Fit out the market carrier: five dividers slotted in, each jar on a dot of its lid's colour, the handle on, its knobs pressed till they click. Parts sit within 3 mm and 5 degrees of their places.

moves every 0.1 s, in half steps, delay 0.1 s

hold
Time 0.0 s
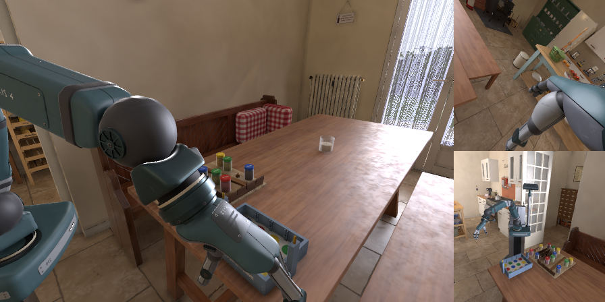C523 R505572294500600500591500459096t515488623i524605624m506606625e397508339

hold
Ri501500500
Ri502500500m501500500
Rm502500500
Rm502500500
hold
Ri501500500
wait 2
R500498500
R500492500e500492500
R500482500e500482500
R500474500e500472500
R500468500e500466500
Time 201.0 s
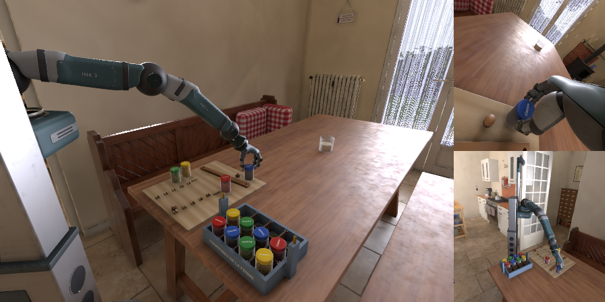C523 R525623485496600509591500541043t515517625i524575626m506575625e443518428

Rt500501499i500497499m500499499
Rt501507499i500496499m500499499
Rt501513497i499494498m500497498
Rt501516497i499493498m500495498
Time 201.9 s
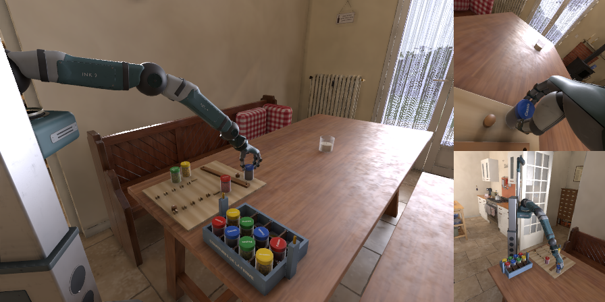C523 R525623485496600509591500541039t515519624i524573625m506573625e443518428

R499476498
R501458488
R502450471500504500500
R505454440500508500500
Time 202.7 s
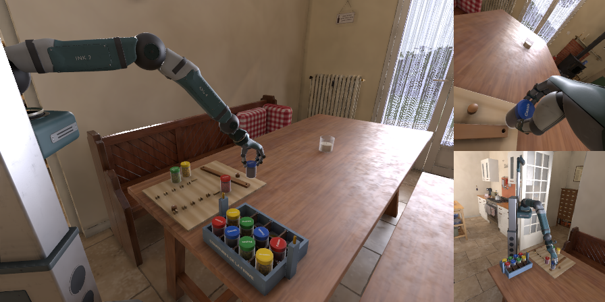C523 R526611468498600510594499534039t515519624i524573625m506573625e446497422

R494480394498516501500
R490482394500516500500
R485482394500516500500
R481480394498516501500
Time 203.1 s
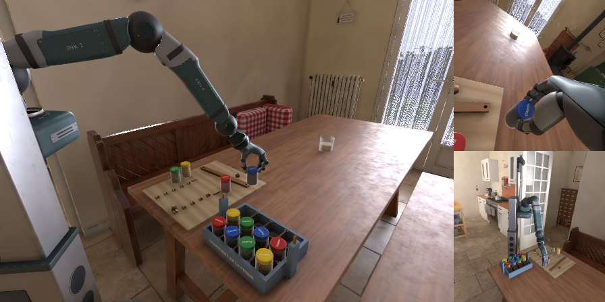C523 R525607447498599510597499523039t515519624i524573625m506573625e448486412

R477478396498516501500
R474480397498516501500
R473480400498516501500
R474482413500514500500
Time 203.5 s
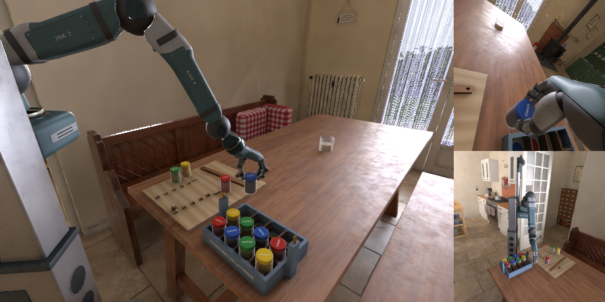C523 R520603425499600510599499511039t515519624i524573625m506573625e447476402

R476486430500512500500
R482498453499508503500
R492510473
R498512490500502500500
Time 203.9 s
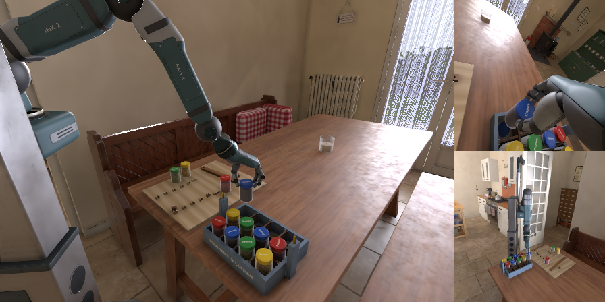C523 R515601411500600510600500502039t515519624i524573625m506573625e446471395

R501508497
R499504498500500500500
R499502498
hold
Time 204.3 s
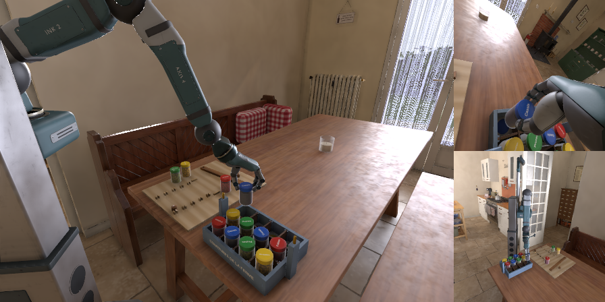C523 R515603409500600510600500502039t515519624i524573625m506573625e447472394

hold
Rt503514498
hold
hold
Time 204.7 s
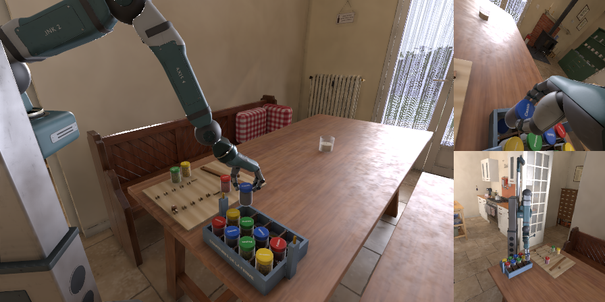C523 R515603409500600510600500502039t515519624i524573625m506573625e447472394

R500510500
R500522500
R500540500
R500552500t500514498
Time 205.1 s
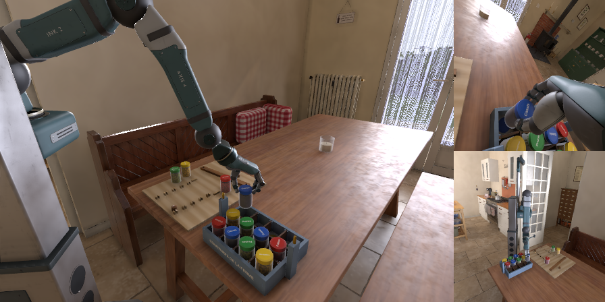C523 R515606409500600510600500502039t516519625i524573625m506572625e448474394

R497560499
R500558500
R500546500
R500532500
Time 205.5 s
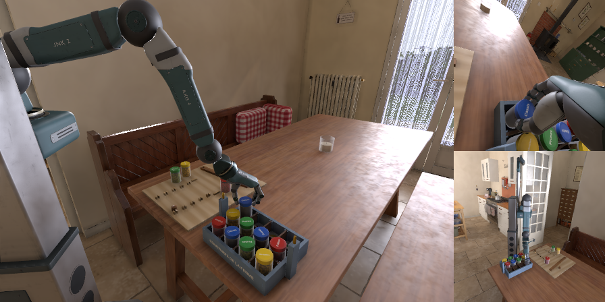C523 R515619409500600510600500502039t515519625i524573625m506572625e452484395

R499516498
R499510498
hold
R500502500t501511498i499494499m500496499
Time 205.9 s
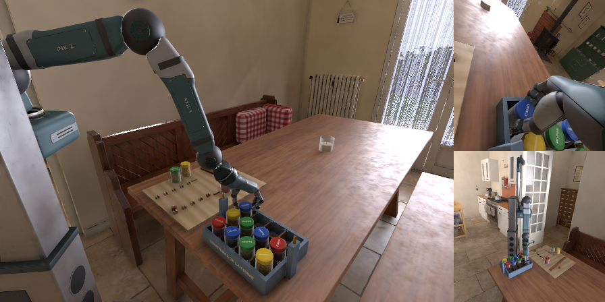C523 R515622409500600510600500502039t515519625i524573625m506572625e453489395

Rt500504500i500498500m500499500
Rt500499500i500501500m500501500
Rt500497500i500503500m500503500
Rt500495500i500505500m500505500
Rt500495500i499506500m500507500
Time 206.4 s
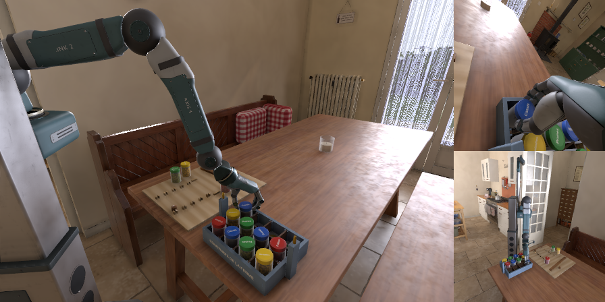C523 R515622409500600510600500502042t515517625i525575626m506574625e453489395

Rt500497500m500505500
Rm500502500
Rt500501500
Ri500499500
hold
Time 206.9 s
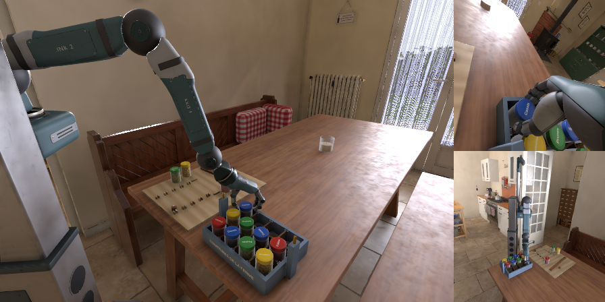C523 R515623409500600510600500502051t515514625i524580626m506580625e453489395

hold
R500488500
R499476503
R497456508
R492446521502498499500
R485452552504494500500
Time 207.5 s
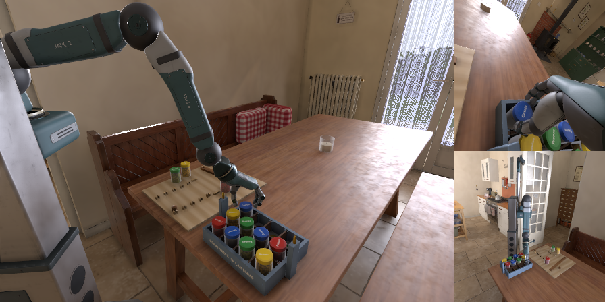C523 R515618410500600510600500502051t515514625i524579626m506580625e452485395

R474472581504490500500
R466488598506488499500
R459494601507488501500
R455496601507488501500
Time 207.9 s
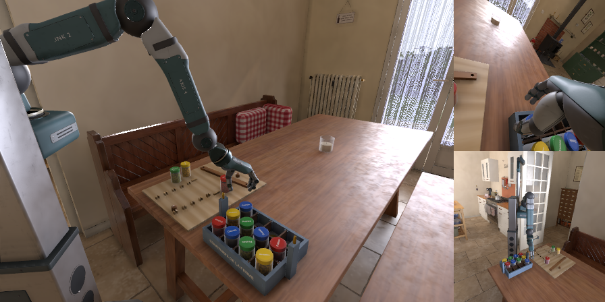C523 R510611424500599513600499508051t515514625i524579626m506580625e448478403

R452496600507488501500
R447498598507488501500
R443496595507488501500
R440496593507488501500
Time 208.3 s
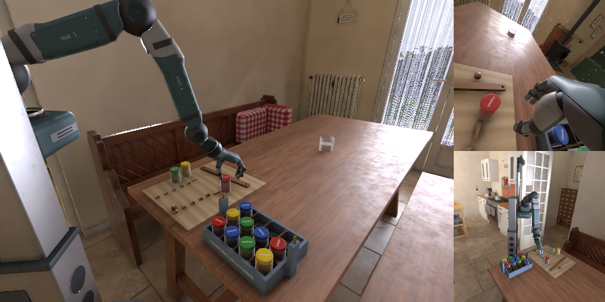C523 R500610444498598518599499517051t515514625i524579626m506580625e444477414

R437498592507488501500
R434498589507488501500
R428496587508486503500
R425496584508488503500
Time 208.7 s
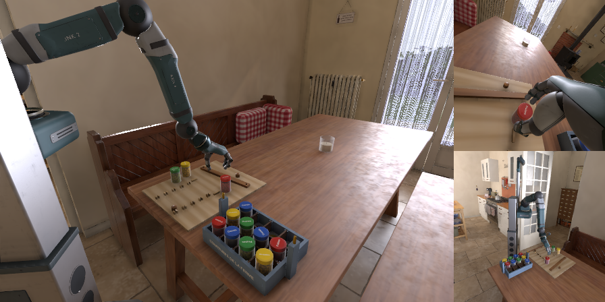C523 R487609463495597523597499526051t515514625i524579626m506580625e438476425

R423496581508488503500
R420496575508486503500
R417496572508486503500
R413496570506486504500
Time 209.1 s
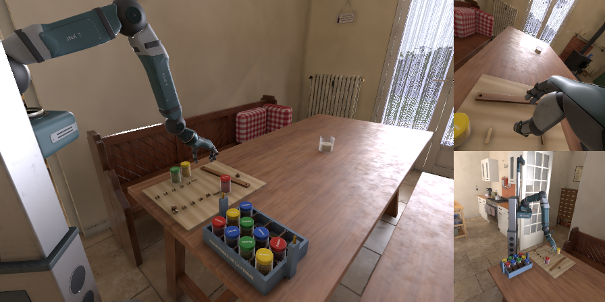C523 R471609479491596527594499534051t515514625i524579626m506580625e430475434

R414498565506488504500
R422500555506490504500
R434504542506490504500
R457510527
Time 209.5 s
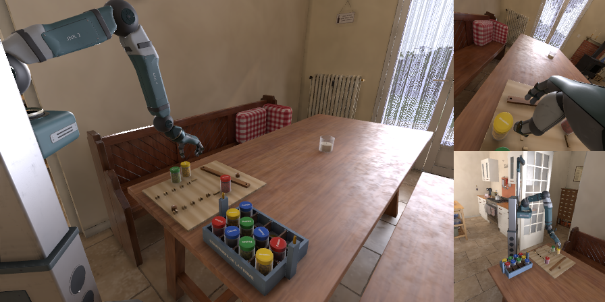C523 R454608492486594531590499543051t515514625i524579626m506580625e422475442

R480518514
R494516505
R496510502
R498506501500500500500
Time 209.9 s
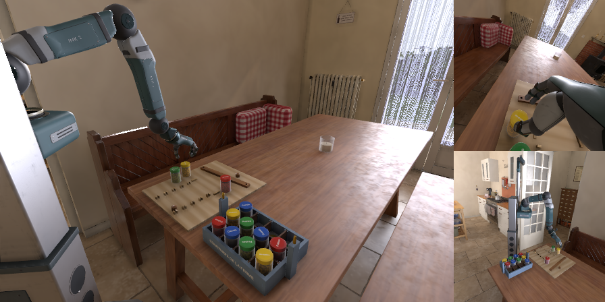C523 R449611495484594532589500545051t515514625i524579626m506580625e420478446

hold
hold
hold
hold
R500508500
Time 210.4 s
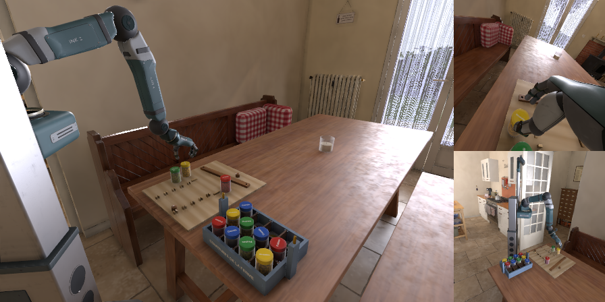C523 R449612496484594532589500545051t515514625i524579626m506580625e420478446

R500516500
R501530502
R501538502
R501536502
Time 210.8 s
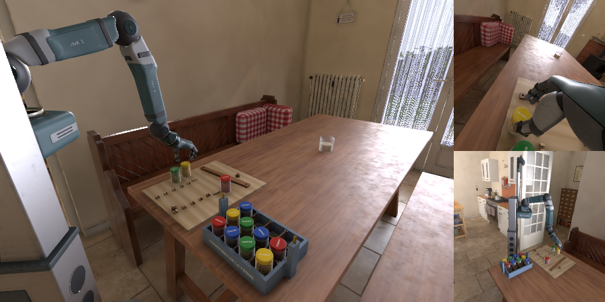C523 R449616496484594532589500545051t515514625i524579626m506580625e420481447

R500530500
R499522498
R499516498
R500510500
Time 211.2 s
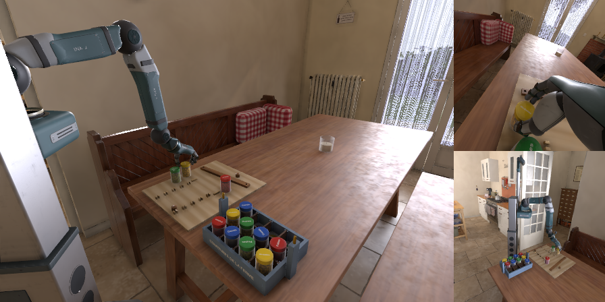C523 R449622496484594532589500545051t515514625i524579626m506580625e421488448

hold
hold
Rt500505500i500495500m500495500
hold
Ri500494500m500495500
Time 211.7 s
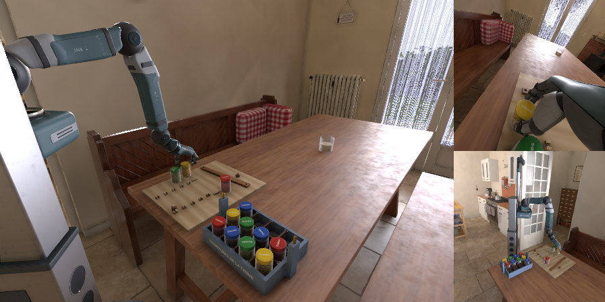C523 R449623496484594532589500545049t515515625i524579626m506579625e422489449

Rt500505500i500494500m500495500
Rt500500499i500499500m500495500
Rt500503499i500498499m500499499
Rt500508498i499496499m500498499
Rt501514498i499494499m500497499
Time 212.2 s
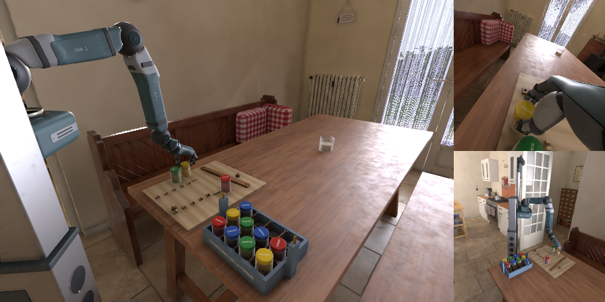C523 R449623496484594532589500545042t515517625i524574626m506573625e422489449

Rt501514498i499494499m500495499
Rt501514498i499493499
hold
hold
R500488500
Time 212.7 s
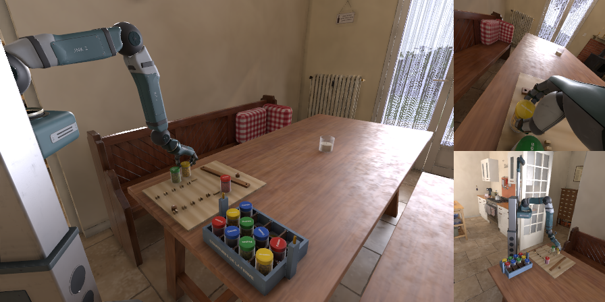C523 R449623496484594532589500545039t515519624i524574625m506574625e422489449

R500472500
R502450499
R507432497
R525420488500506500500
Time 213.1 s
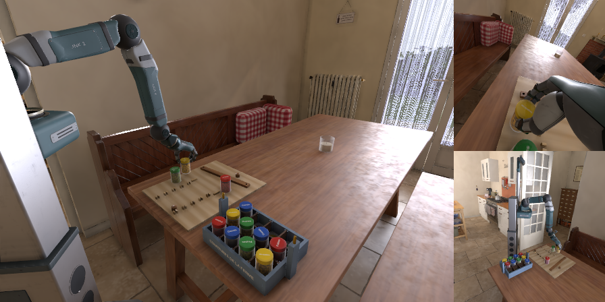C523 R449616496484594532589500545039t515519624i524574625m506574625e421484447

R549424477500510500500
R572448461498516501500
R587476450498520501500
R594492442500522500500
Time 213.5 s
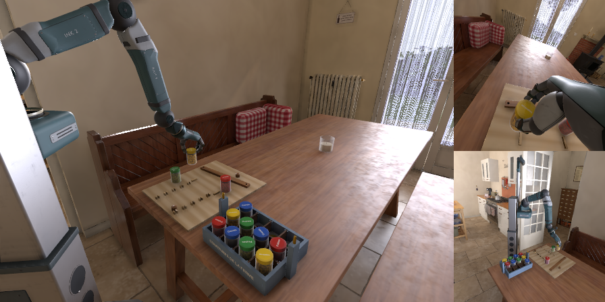C523 R460603490487594532593500537039t515519624i524574625m506574625e422471440

R595496440500522500500
R593496434500522500500
R588498430500522500500
R586498424499522498500
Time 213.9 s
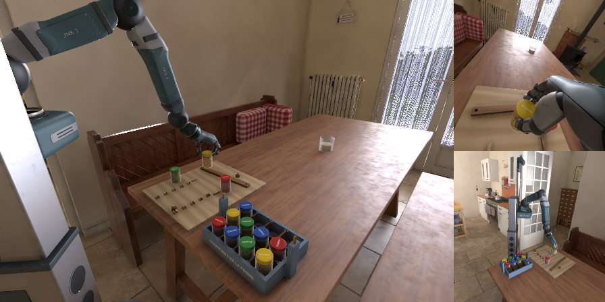C523 R480602478492594534598500522039t515519624i524574625m506574625e430472431

R584498420499522498500
R581496418500522500500
R577496415500522500500
R574496412499520498500
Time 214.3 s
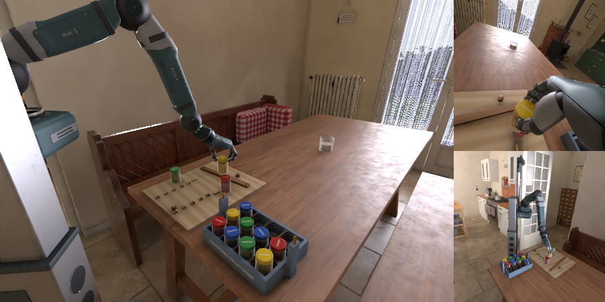C523 R497602462497593535600501506039t515519624i524574625m506574625e438473422

R570498409499520498500
R567496407499520498500
R560498403500520500500
R558498402500520500500
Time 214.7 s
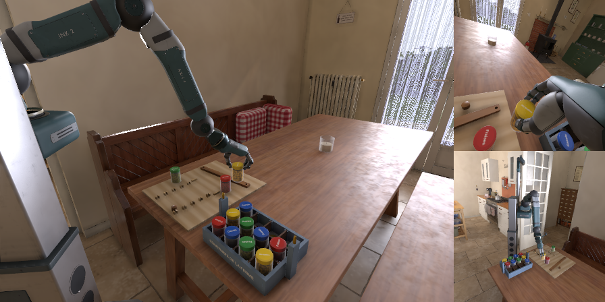C523 R511601444503594535600500492039t515519624i524574625m506574625e443474412

R554498399500520500500
R552496398500520500500
R548496396500520500500
R544496393499520498500
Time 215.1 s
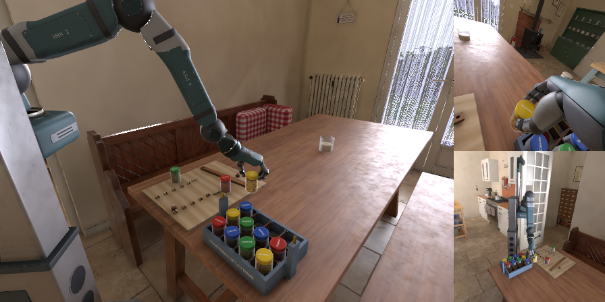C523 R523601423508594535597500477039t515519624i524574625m506574625e447476401

R539496391499520498500
R535498391500520500500
R530498395500520500500
R524498405500516500500
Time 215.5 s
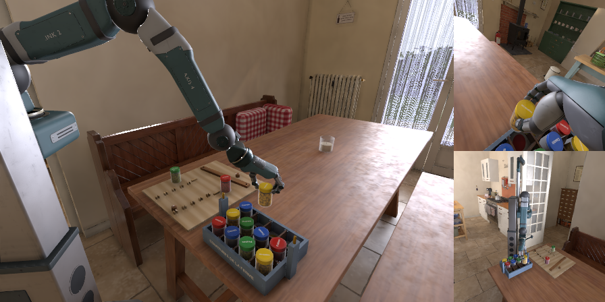C523 R531601401513593533593500463039t515519624i524574625m506574625e450478390

R517498419499514498500
R509504445t501512498m500494498
R505512469500504500500
R503512488500502500500
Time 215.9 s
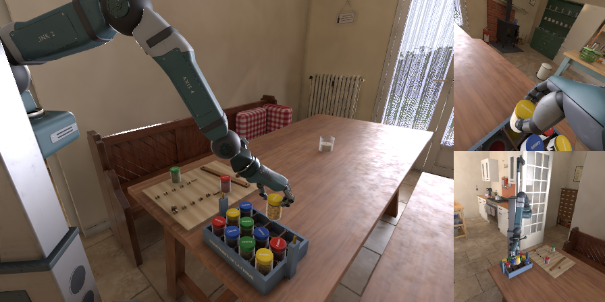C523 R534601387516594532590500456039t515519624i524574625m506574625e451479382

R500510496
R499504498
hold
hold
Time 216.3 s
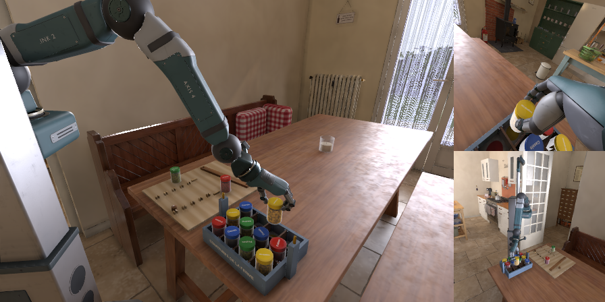C523 R535603386516593532589500455039t515519624i524574625m506574625e451481381

R500500500
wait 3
R498508501
R498522501
R500540500
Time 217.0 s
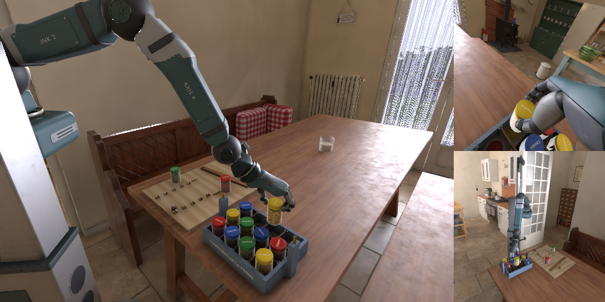C523 R535605386516594532589500455039t515519624i524574625m506574625e452482381

R500552500
R498560501
R500558500
R500546500
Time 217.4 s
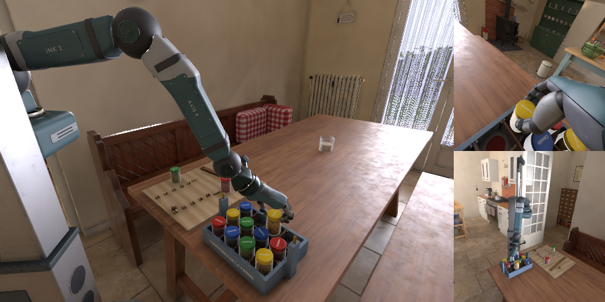C523 R535616387516594532589500455039t515519624i524574625m506574625e454491381

R499530498
R497518499
R500508500
R500504500
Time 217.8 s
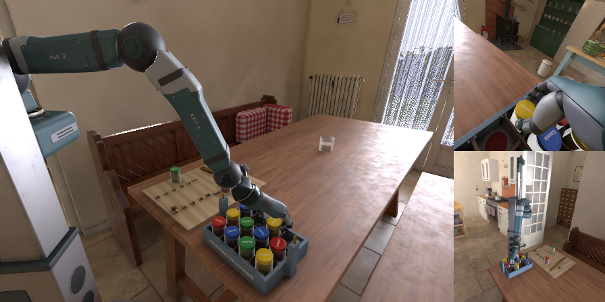C523 R535622387516593532589500455039t515519624i524574625m506574625e455497381

R500502500t501509499i500495499m500496499
Rt500503500i500498500m500499500
Rt500499500i500501500m500501500
Rt500497500i500504500m500504500
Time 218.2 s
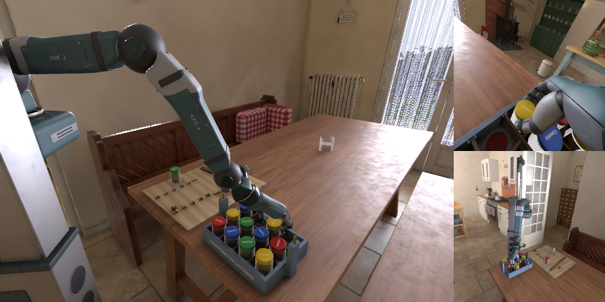C523 R535622387516593532589500455041t515518625i524574626m506574625e455498381

Rt500496500i500506500m500505500
Rt500496500i500506500m500505500
Ri500503500
Rt500499500
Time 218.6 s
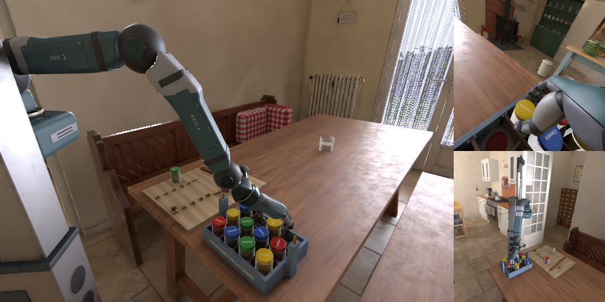C523 R535623387516593532589500455050t515514625i524580626m506579625e455498381

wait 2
R500490500
R498474501
R499454503500498500500
R497438512498496501500
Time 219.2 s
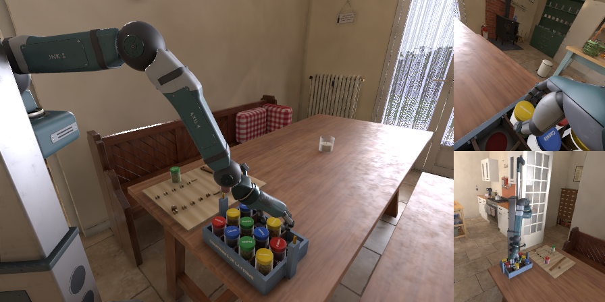C523 R534620387516593532589500455051t515514625i524580626m506580625e455496381

R491440542495486503500
R484452574490476502500
R476472595487470502500
R472488604487466502500
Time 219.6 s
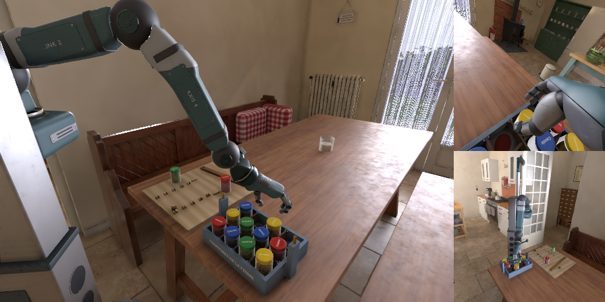C523 R533609394512595529593499464051t515514625i524580626m506580625e453485385

R468498606487464502500
R464500606487464502500
R460500603487466502500
R457500602487466502500
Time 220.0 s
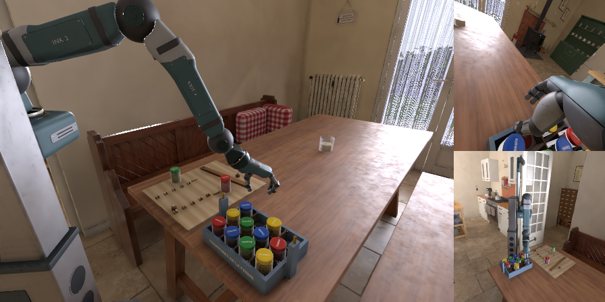C523 R526608415505597522599497488051t515514625i524580626m506580625e450482396

R454498599487464500500
R450498596487464500500
R447500594488466499500
R443500591488466499500
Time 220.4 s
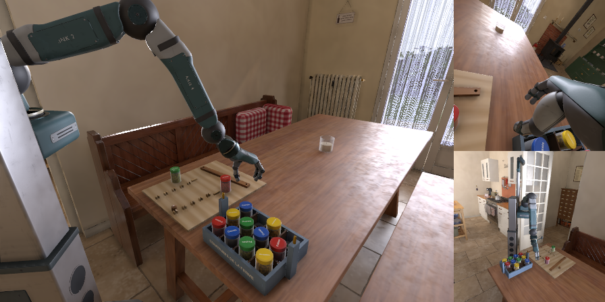C523 R516607435501599513599498514051t515514625i524580626m506580625e447479407

R442500587488466499500
R442500583488466499500
R446500572490470498500
R453504560493474499500
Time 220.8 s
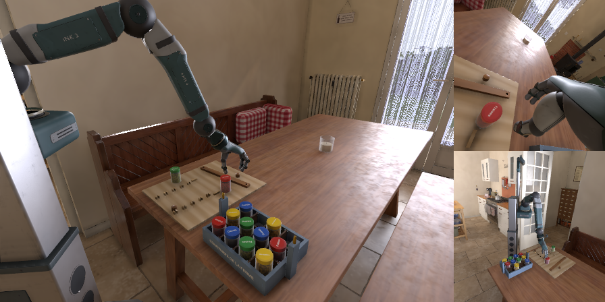C523 R505608452500600504592499538051t515514625i524580626m506580625e442478417

R469512537496484500500
R484520518
R494518507500498500500
R499510503
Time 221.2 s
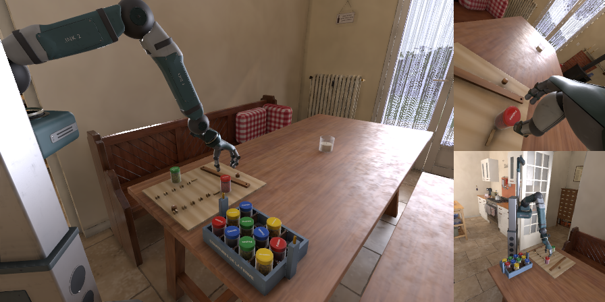C523 R498610460500600500587500549051t515514625i524580626m506580625e440479423

hold
R500502500
R500502500
hold
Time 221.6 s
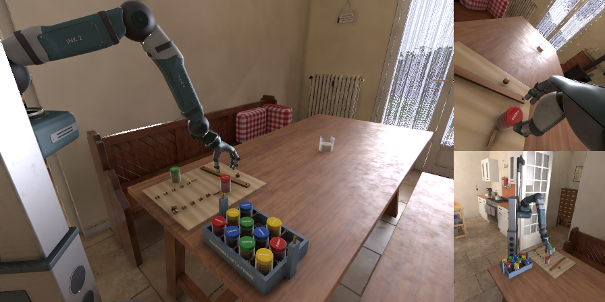C523 R498611460500600500587500550051t515514625i524580626m506580625e440480423

hold
R500508500
R498518501
R498530501
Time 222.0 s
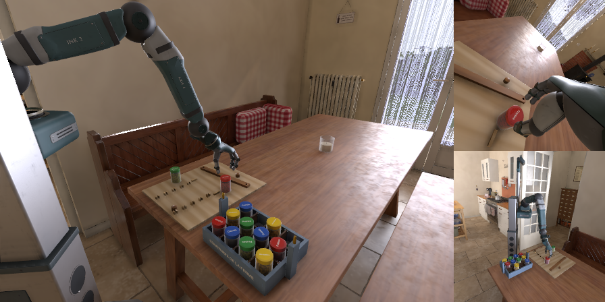C523 R498613460500600500587500550051t515514625i524580626m506580625e440481423

R498538501
R498538501
R498530501
R500522500
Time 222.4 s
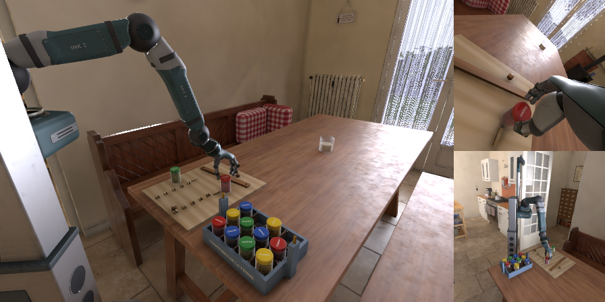C523 R497620460500600500587500550051t515514625i524580626m506580625e442487424

R499516498
R500508500
hold
hold
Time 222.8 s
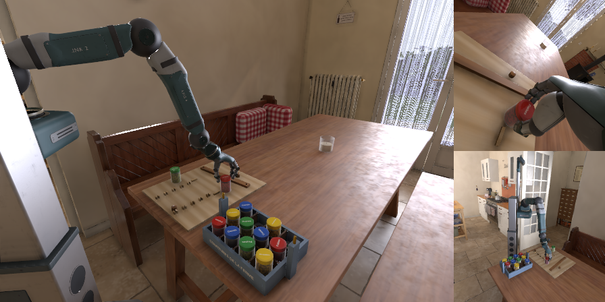C523 R497623460500600500587500550051t515514625i524580626m506580625e443490425

Rt500506500i500495500m500495500
hold
Ri500495500
Rt500505500i500494500m500495500
Rt499500500i500497500
